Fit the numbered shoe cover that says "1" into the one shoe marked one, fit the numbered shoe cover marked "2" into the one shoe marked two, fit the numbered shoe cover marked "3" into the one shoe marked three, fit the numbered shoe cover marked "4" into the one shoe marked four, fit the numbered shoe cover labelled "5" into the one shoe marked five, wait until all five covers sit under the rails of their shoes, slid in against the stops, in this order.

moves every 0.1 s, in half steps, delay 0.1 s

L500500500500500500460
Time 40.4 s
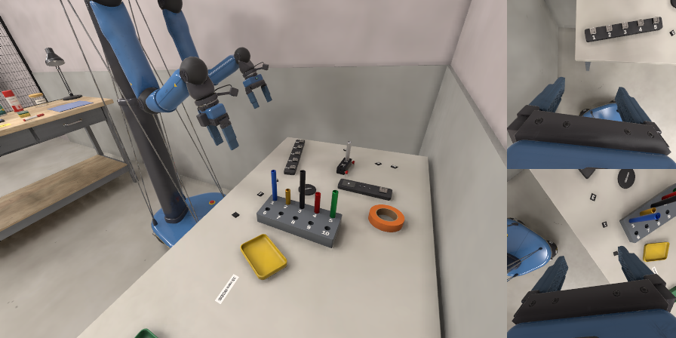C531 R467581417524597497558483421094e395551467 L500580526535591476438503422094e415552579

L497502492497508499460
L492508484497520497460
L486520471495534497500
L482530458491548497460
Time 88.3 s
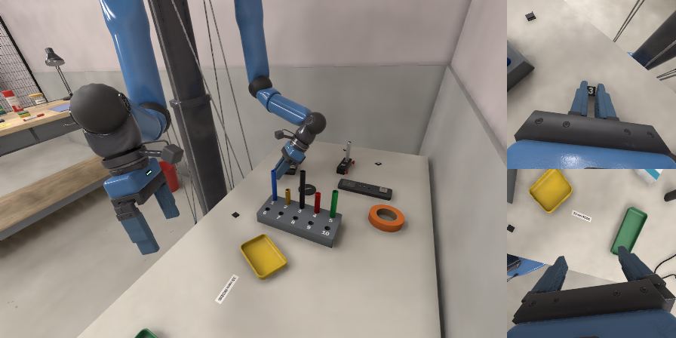C531 R446581327518597483500483401094e418551410 L505619428442580488496512599017e496554501

L509476522470530466500
L511476528469542458500
L513476532470550453500
L514478535473558452500
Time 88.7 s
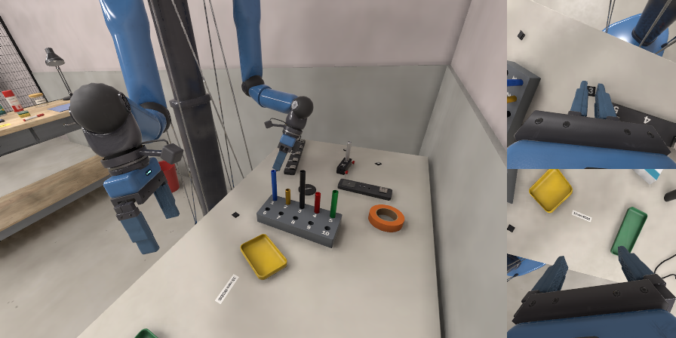C531 R446581327518597483500483401094e418551410 L507614434464592482533531589017e488554514

L515482537479562450500
L515486537485566450500
L516488537491568453500
L516490537496568455500
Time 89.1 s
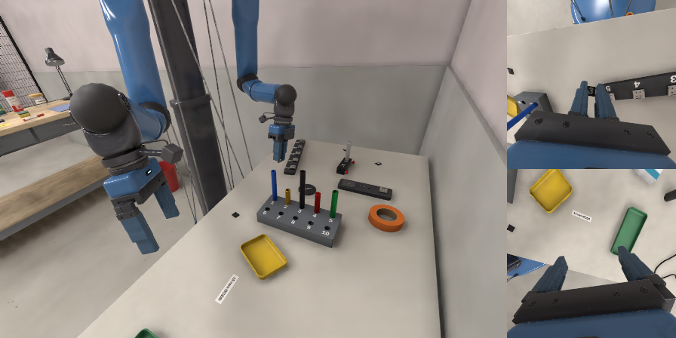C531 R446581327518597483500483401094e418551410 L511610443491598481581518556017e483552527

L516492537500570456500
L516492535504570456500
L516494535509570457500
L514496535512572460500
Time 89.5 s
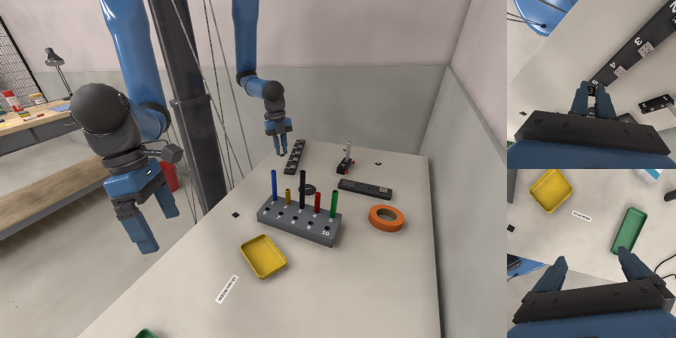C531 R446581327518597483500483401094e418551410 L515608451514597482599486504017e483549538

L516498535516572461500
L516498535518570460500
L515500533521570461500
L515502533525570462500
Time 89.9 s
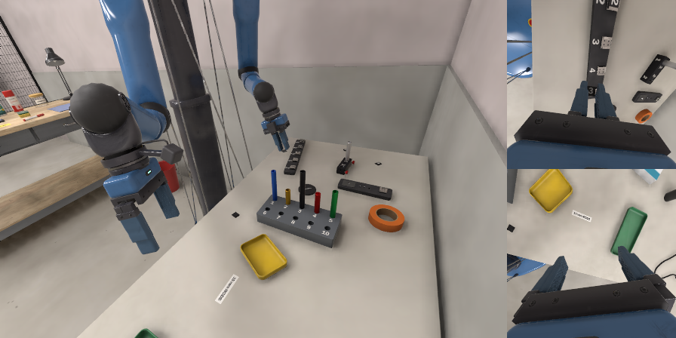C531 R446581327518597483500483401094e418551410 L518608458533593482578462449017e486545548

L515502533528570463500
L516504530528568465500
L516506528530568465500
L516510528534568463500
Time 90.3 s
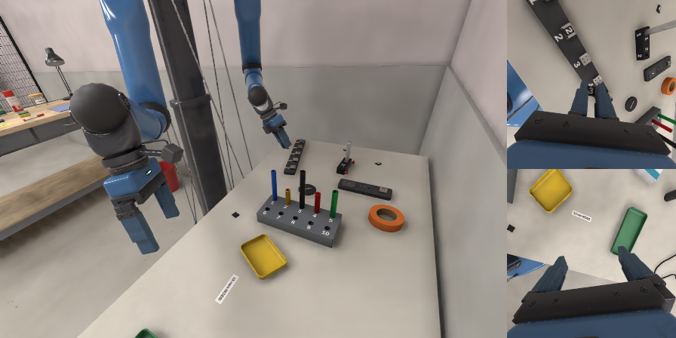C531 R446581327518597483500483401094e418551410 L522609465548585480527463411017e491541555

L516512528535564465500
L515514527532556468500
L514516523529548473500
L513520515525536479500
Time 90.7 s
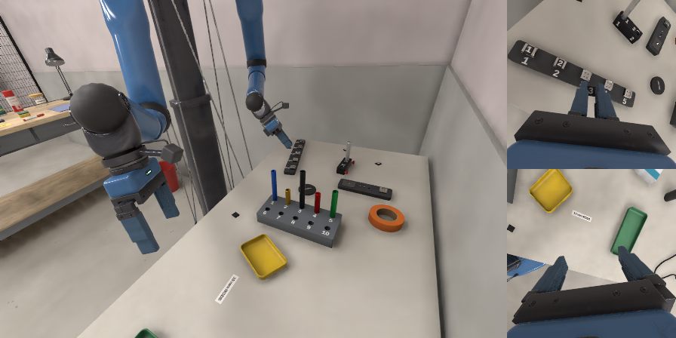C531 R446581327518597483500483401094e418551410 L525612471558578476478487403017e497538559

L510522511520524485500
L508518506514512491500
L505514503507504496500
L503508501
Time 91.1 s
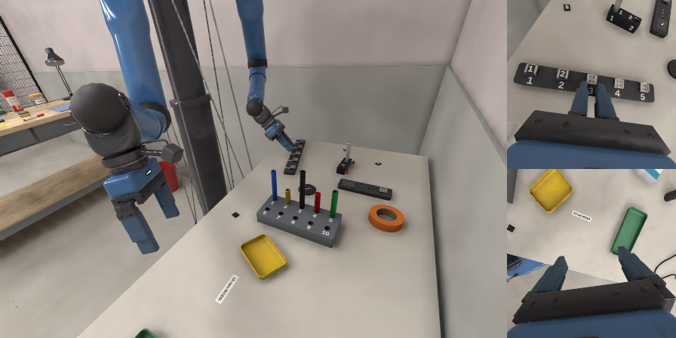C531 R446581327518597483500483401094e418551410 L527617473562575477466500406017e497539558

hold
L500500500500500500500
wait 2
L501502497
L504506494502500499500
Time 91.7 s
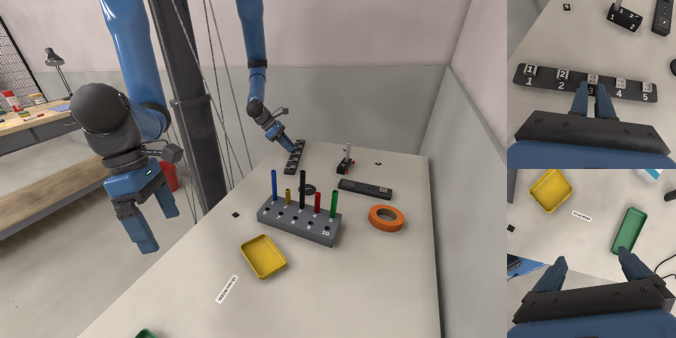C531 R446581327518597483500483401094e418551410 L527617472562575477466500406017e496539558

L507506496
L508504497
L506502498
L504502499
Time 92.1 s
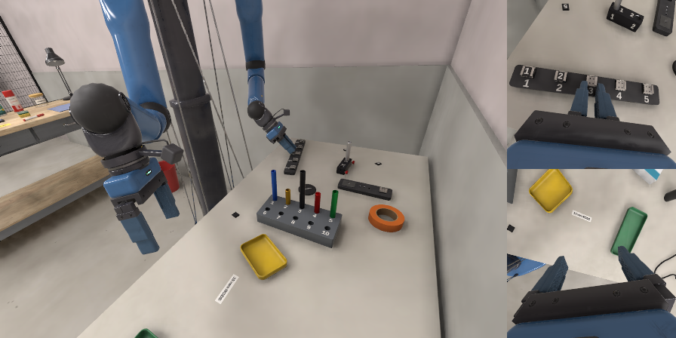C531 R446581327518597483500483401094e418551410 L529618471562575478466501406017e493540556

L504502499
L504500499
L508500497
L511500496
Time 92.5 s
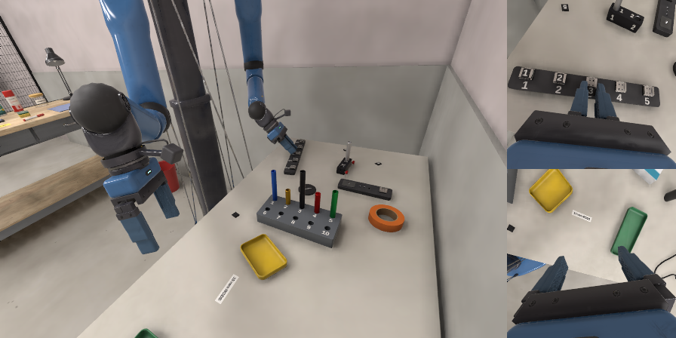C531 R446581327518597483500483401094e418551410 L530618471562575478466501406017e491540556

L511500496
L509500497
L508500497
hold
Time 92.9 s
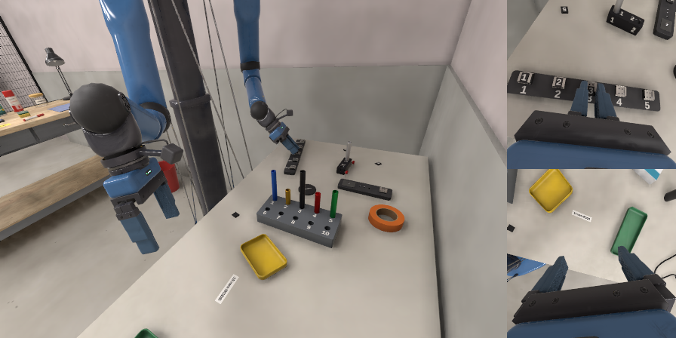C531 R446581327518597483500483401094e418551410 L532618470562575478466501406017e486540555

hold
hold
hold
L500500500500500500515
L500500500500500500506
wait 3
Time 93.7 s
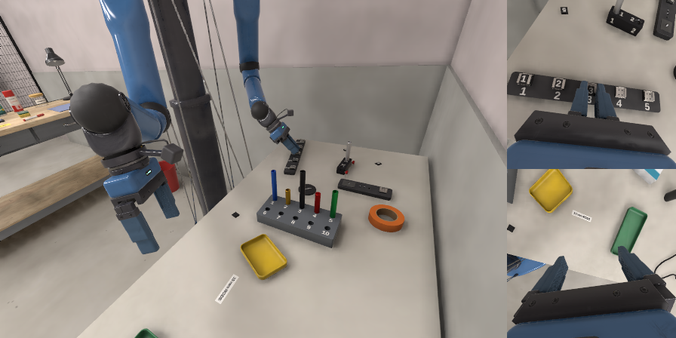C531 R446581327518597483500483401094e418551410 L532618470562575478466501406021e486540555

hold
hold
hold
L496500501503500508500
L492502503507498521500
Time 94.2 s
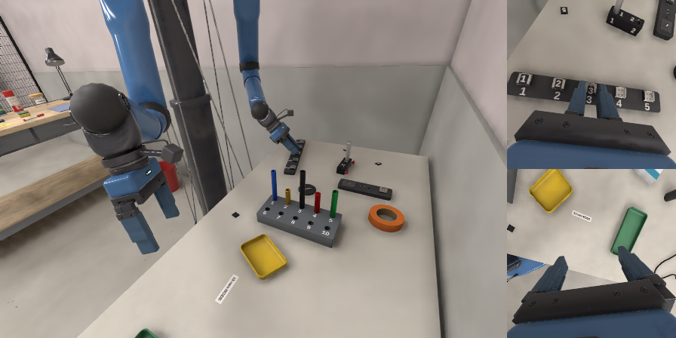C531 R446581327518597483500483401094e418551410 L532619470562576478466501406023e485540555

L489502504510498530500
L485502505511500532500
L483504506511500532500
L483504506511498532500
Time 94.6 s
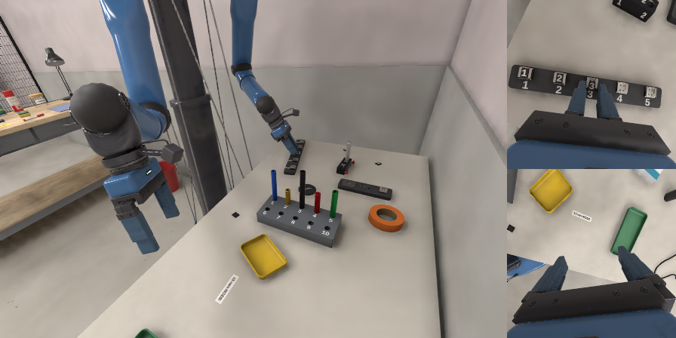C531 R446581327518597483500483401094e418551410 L529619471543589485467500406023e473542549

L485504505511498532489
L485504505510500530500
L489506504510500530500
L491506503511498532500
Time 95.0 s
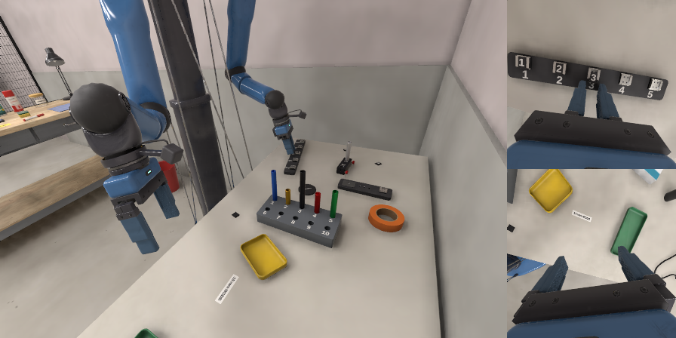C531 R446581327518597483500483401094e418551410 L526620473521598493467500405012e469545539

L494504502509498527500
hold
L502500499
L506500498
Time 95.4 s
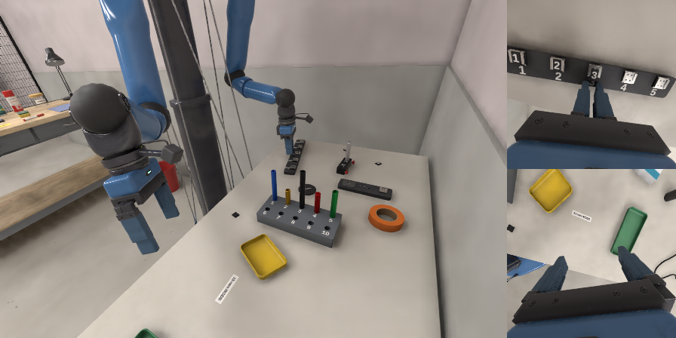C531 R446581327518597483500483401094e418551410 L525621473506600498468500405012e469547533

L508498497
L508498497
L508498497
L508500497
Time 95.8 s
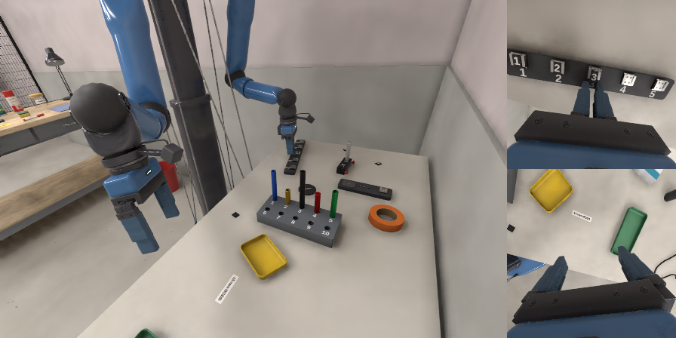C531 R446581327518597483500483401094e418551410 L526621472506600498468500405012e470548532

L506498498
hold
hold
hold
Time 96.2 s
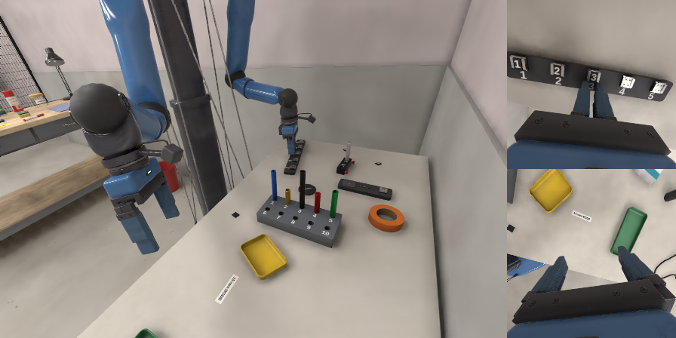C531 R446581327518597483500483401094e418551410 L527621472506600498468500405012e470548531

hold
hold
hold
hold
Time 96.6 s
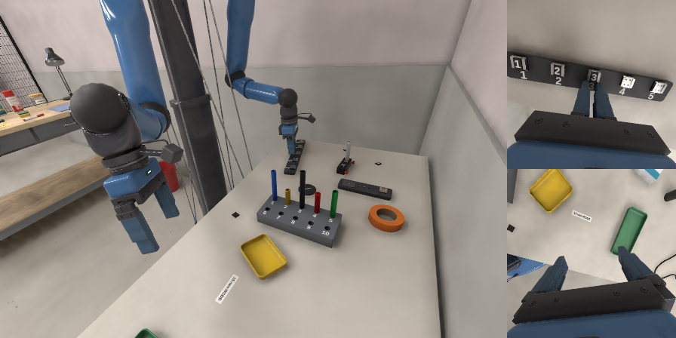C531 R446581327518597483500483401094e418551410 L527621472506600498468500405012e470548531

hold
hold
hold
hold
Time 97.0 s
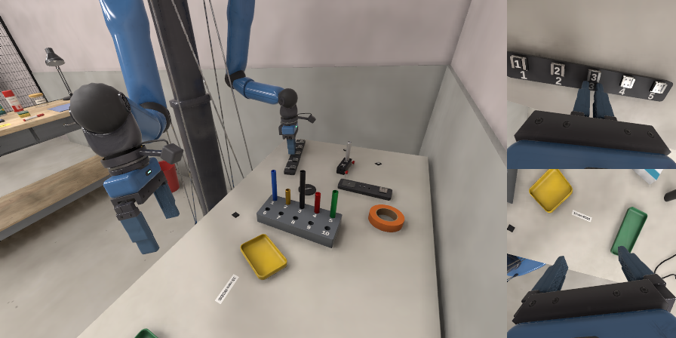C531 R446581327518597483500483401094e418551410 L527621472506600498468500405012e470548531

hold
hold
hold
hold
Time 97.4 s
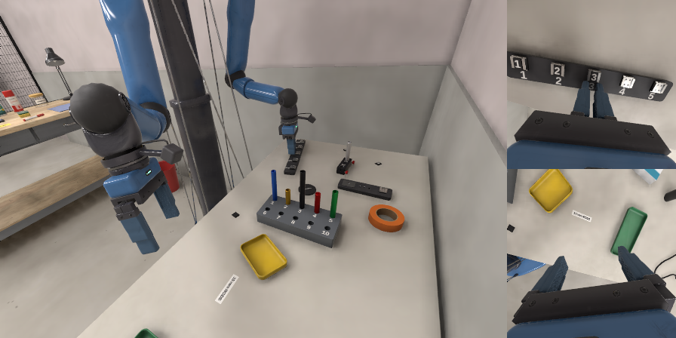C531 R446581327518597483500483401094e418551410 L527621472506600498468500405012e470548531

hold
hold
hold
hold
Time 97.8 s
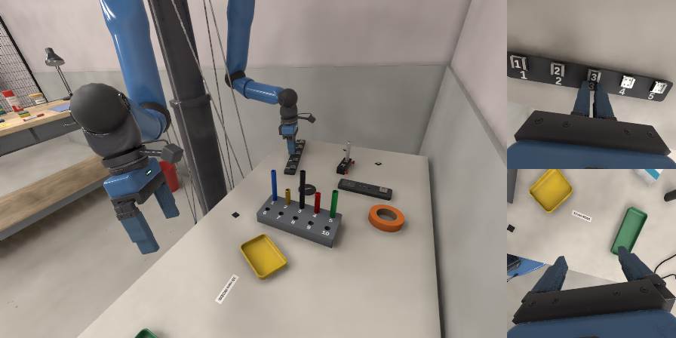C531 R446581327518597483500483401094e418551410 L527621472506600498468500405012e470548531

hold
hold
hold
L500484500497500497500
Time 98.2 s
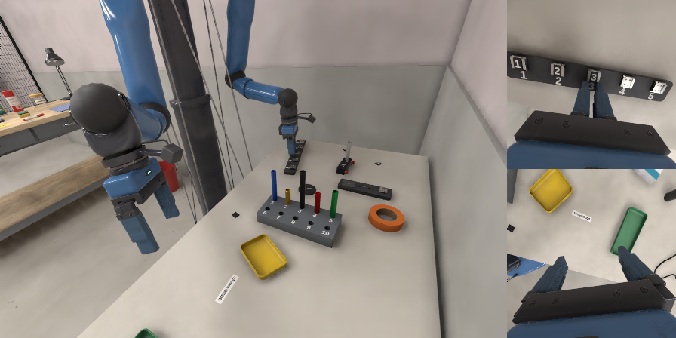C531 R446581327518597483500483401094e418551410 L527621472507600498468500405012e470548531

L502466499494500494500
L508444497490498489500
L516426492486494484520
L535420484485486480500
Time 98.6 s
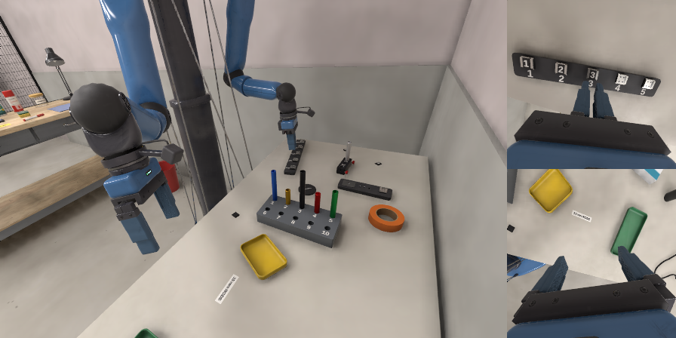C531 R446581327518597483500483401094e418551410 L528611471513599492469496405012e466546535

L554424478484480478500
L566436472484478476500
L575450466484476478500
L581460465487472479500
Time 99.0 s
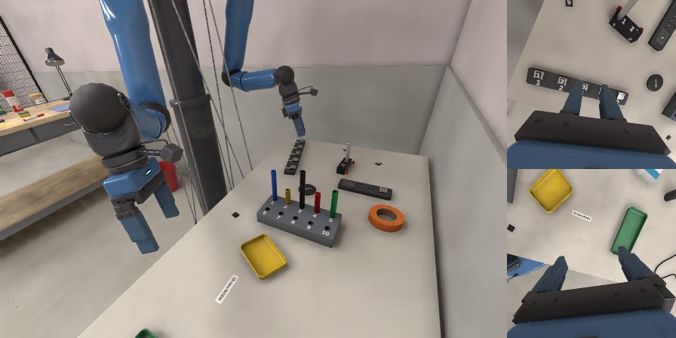C531 R446581327518597483500483401094e418551410 L541595466532593483483488402032e468547532

L587470465487470481500
L593480463488472483500
L598490459491472484500
L600500458491470486500
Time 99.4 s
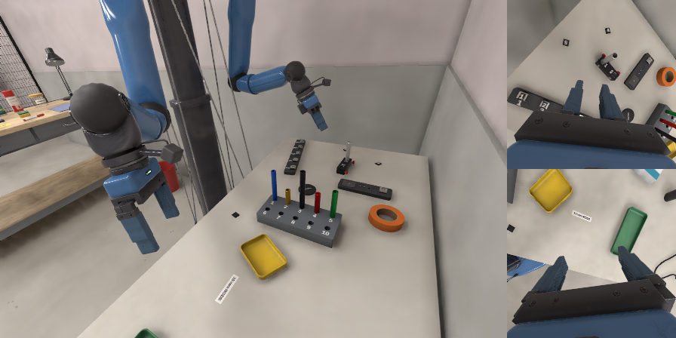C531 R446581327518597483500483402094e418551410 L561590457548586483502480402032e478552521

L599510461494472489500
L593522463497474492500
L586530467501476496500
L575536473504480501500
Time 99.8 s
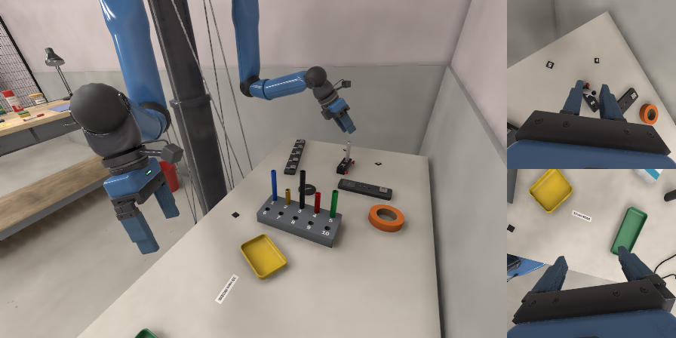C531 R446581327518597483500483401094e418551410 L582593448556582492522476405032e493555506

L564542477505484503500
L552548480508486506500
L544552485511490507500
L534552489512492511500
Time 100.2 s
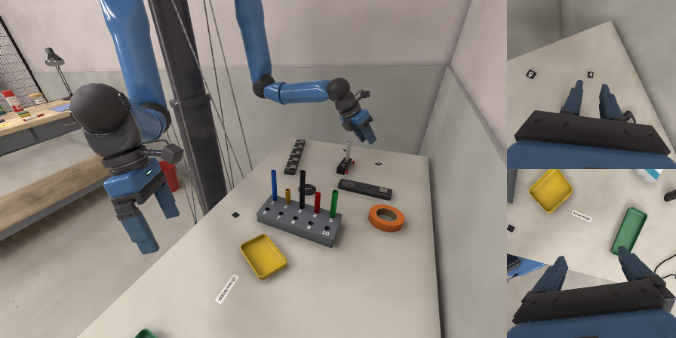C531 R446581327518597483500483402094e418551410 L596603443554584503534481408032e506553494

L525552492513494513500
L515544495512496511500
L510538499510498511500
L506528500508498510500
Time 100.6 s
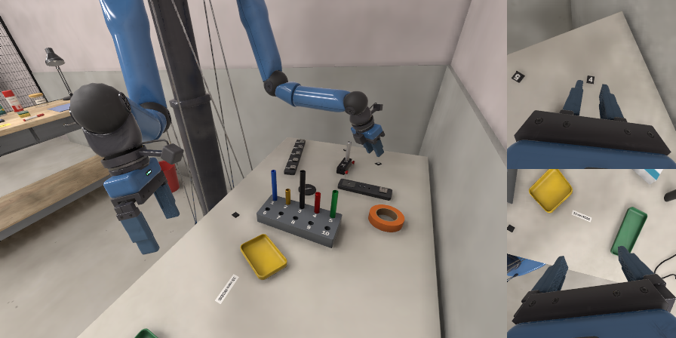C531 R446581327518597483500483401094e418551410 L602614442547587513539493408032e516549486

L503520501506500506500
L500514500504500505500
L500508500503500503500
hold
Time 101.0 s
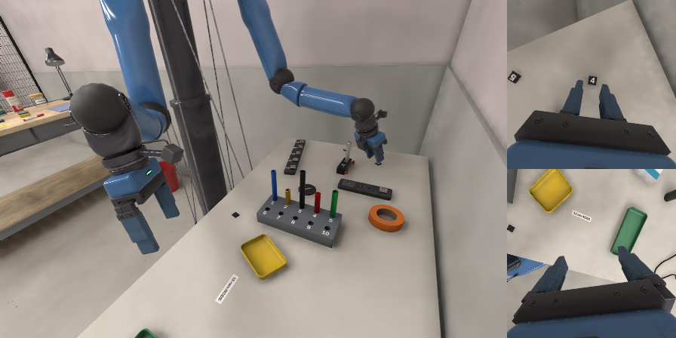C531 R446581327518597483500483401094e418551410 L602618442542589518540499408032e519547483

L500500500
hold
hold
L508506504
L517512507
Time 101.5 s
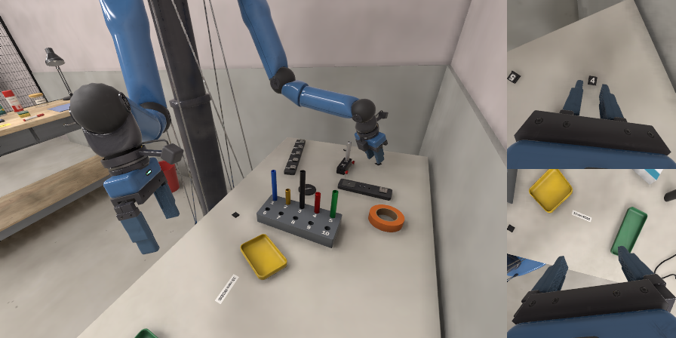C531 R446581327518597483500483401094e418551410 L603619442542589518539500408032e520547482

L520514508499498503500
L517514507
L514512504
L507510502
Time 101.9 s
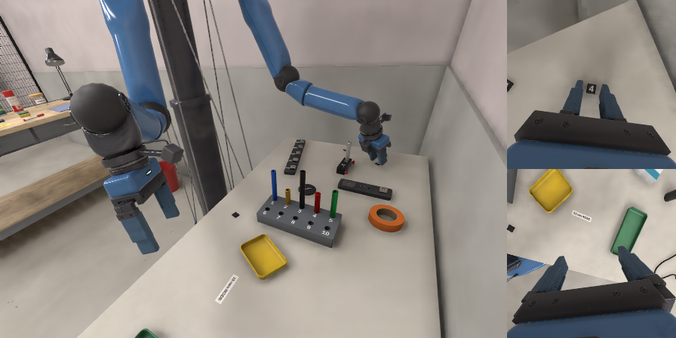C531 R446581327518597483500483401094e418551410 L607623443541590518540500408032e524545481

L503508501
L500506500
hold
L500502500500500500467
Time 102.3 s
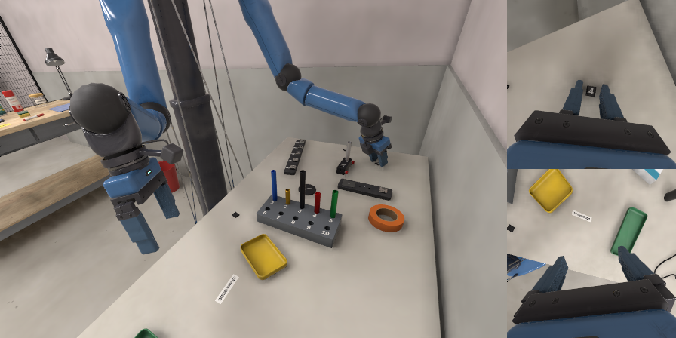C531 R446581327518597483500483401094e418551410 L607624443541589518540500408032e525544480

hold
hold
hold
hold
hold
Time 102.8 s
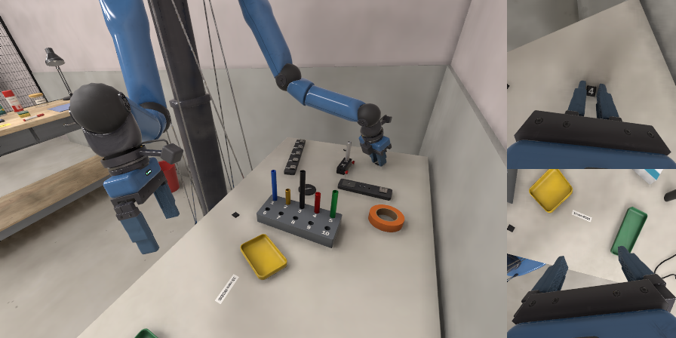C531 R446581327518597483500483401094e418551410 L607624443541589518540500408018e525544480

hold
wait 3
L500496500499500496500
L500488500496500493500
L498476501492500490500
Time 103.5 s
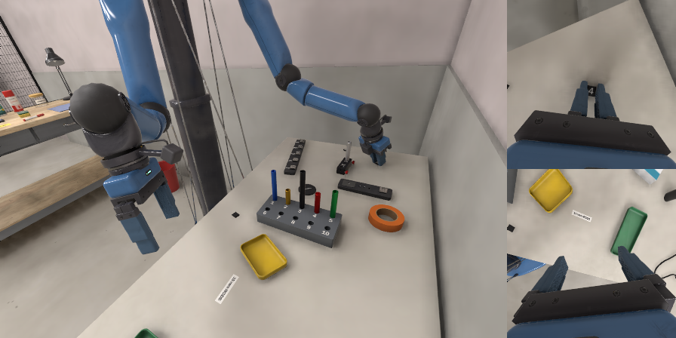C531 R446581327518597483500483401094e418551410 L607623443542589517540499408017e523546482

L494466502489500487500
L491458503487502485500
L484452503487502485500
L477450506489502485500
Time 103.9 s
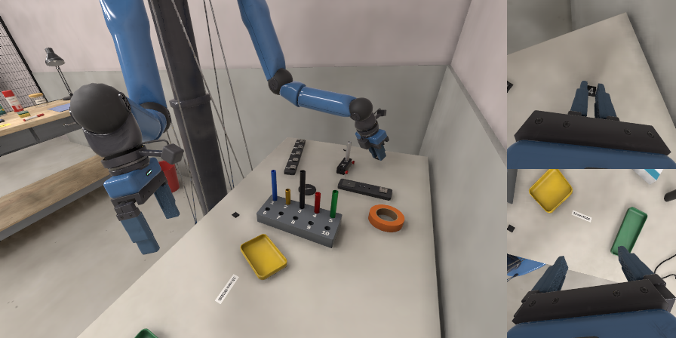C531 R446581327518597483500483401094e418551410 L606615444551586509539487409017e513550489

L470450506489504485500
L460450507489504487500
L450450508490506489500
L438452510490508489500
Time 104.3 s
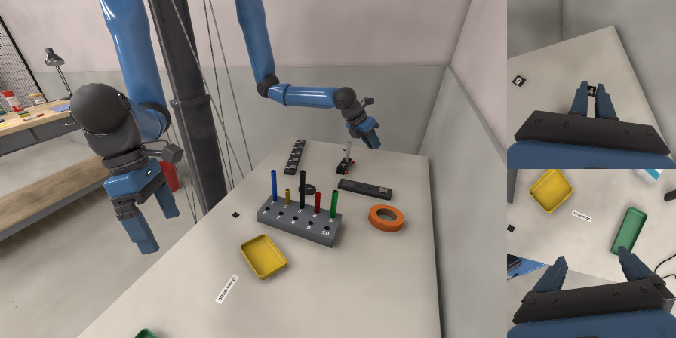C531 R446581327518597483500483401094e418551410 L598604445560580500534475410017e501554499

L429456513492510490500
L417460515494512494500
L406464516497514497500
L403474518500516500500
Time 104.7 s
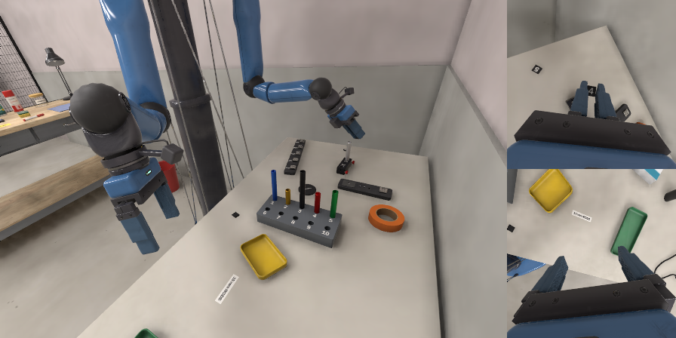C531 R446581327518597483500483401094e418551410 L581594448564576490525467409017e486554514

L400482516501520502500
L398490517503522503500
L396500518506526506500
L396510518511528507500
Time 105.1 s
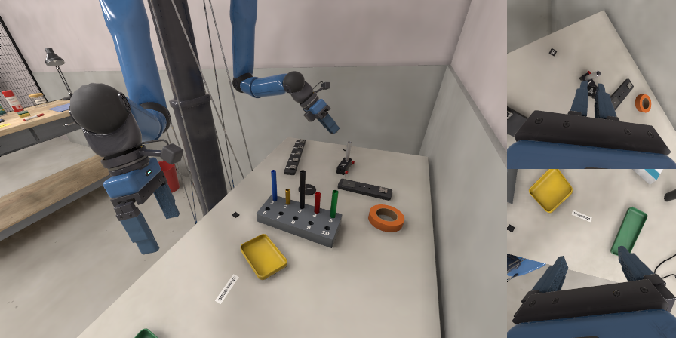C531 R446581327518597483500483401094e418551410 L558590452561577482511469405017e477550531

L398518517513530508500
L408528514513532508500
L416538513516532509500
L426550512520532508500
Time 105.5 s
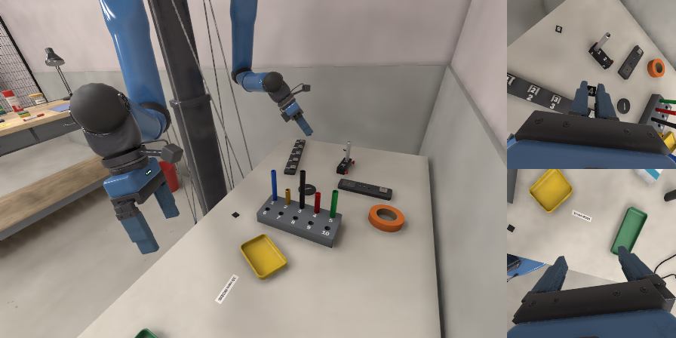C531 R446581327518597483500483401094e418551410 L537595456553582476490479403017e479545546

L434560511522530508500
L450566508519522506500
L466568505518516504500
L482558502516510503500
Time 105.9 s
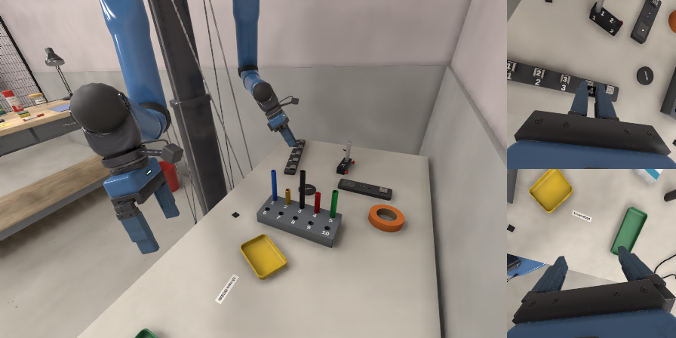C531 R446581327518597483500483401094e418551410 L524608458545587480472492404017e487545547

L492544501511504503500
L496530501507500502500
L500518500504500501500
L501510502503500501500
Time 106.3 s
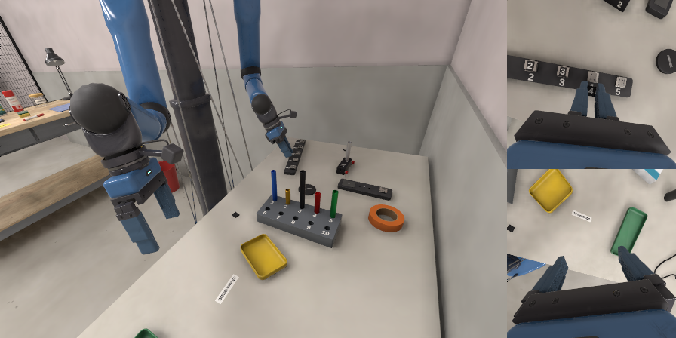C531 R446581327518597483500483401094e418551410 L523617458543589485469499405017e488547544

L500502500
hold
hold
L503502497
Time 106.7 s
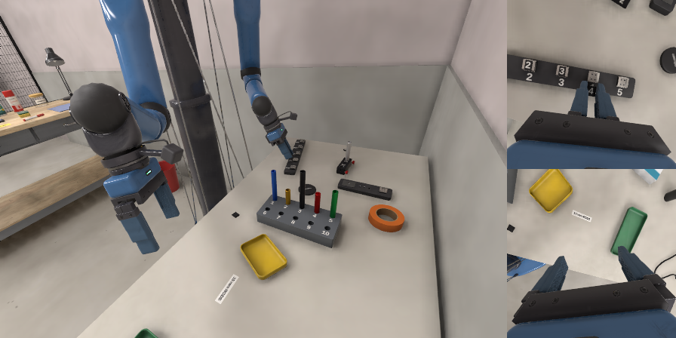C531 R446581327518597483500483401094e418551410 L523618458542589486469500405017e488547544

L507504496
L509504495
L507504496
L506504498
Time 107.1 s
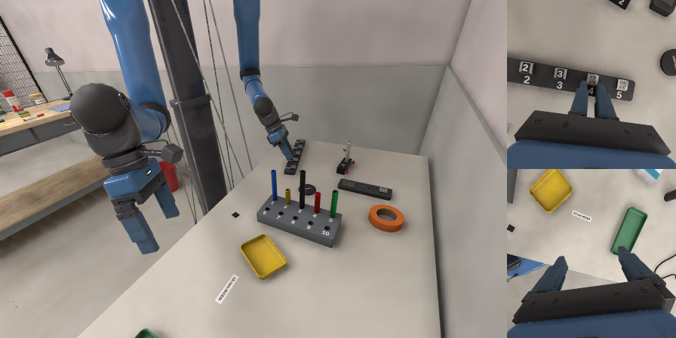C531 R446581327518597483500483401094e418551410 L524619457542589486469500405017e487547542

hold
L502502499
L504500499
L508500499
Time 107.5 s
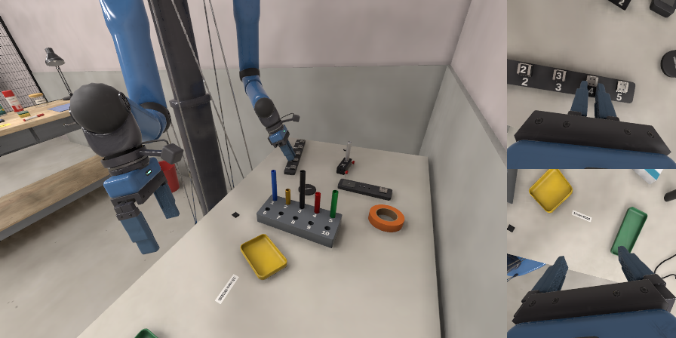C531 R446581327518597483500483401094e418551410 L525619457542590486469500405017e486547541

L509498497
L509498497
L509498497
L508498497
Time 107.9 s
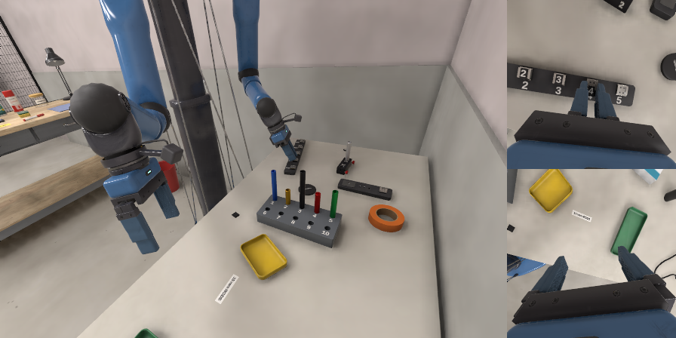C531 R446581327518597483500483401094e418551410 L527619456542590486469500405017e485548540

hold
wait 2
L500498500500500500514
L500498500500500500506
hold
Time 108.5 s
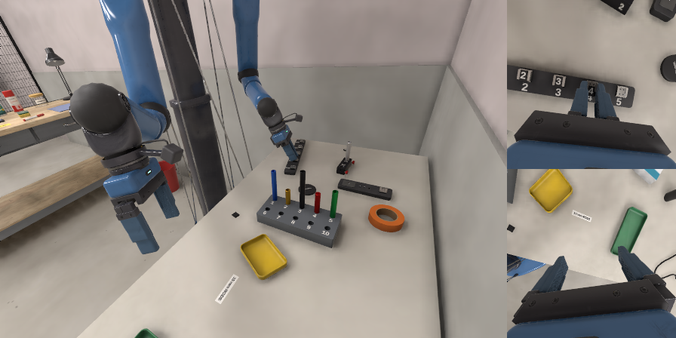C531 R446581327518597483500483401094e418551410 L527619456542590486469500405017e484548540

hold
L500500500
hold
L494502502504500507500
